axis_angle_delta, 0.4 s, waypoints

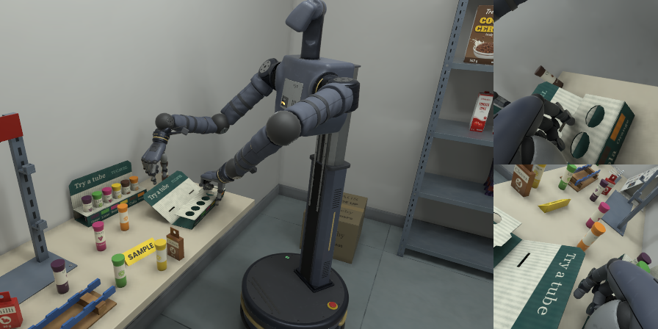R 609 -133 900, -6 6 -100, 74 67 -1, 33, tips 15 13 125, 15 80 125, 7 43 75, -10 40 66, -21 39 59. L 438 -25 846, 17 -22 -96, -14 96 -24, 57, tips 15 2 124, 15 -95 126, 6 -44 74, -9 -41 66, -21 -39 60. Base. Camera 888 1129 1502, -43 -82 -39, -89 45 4

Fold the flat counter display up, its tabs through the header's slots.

right position: -0.4 0.1 -2.6; rotation: 0.86 0.50 0.08 1.6; gripper: 3.4; thumb: -0.1 0.0 0.0; index: 0.0 0.0 0.0; middle: 0.0 0.0 -0.1; ring: 0.0 0.0 0.0; little: 0.0 0.0 0.0
left position: 0.5 0.2 0.0; rotation: -0.01 0.00 -1.00 5.6; gripper: 5.7; thumb: 0.0 0.0 0.0; index: 0.1 0.0 -0.1; middle: 0.0 0.0 0.0; ring: 0.0 0.0 0.0; little: -0.1 0.0 0.0
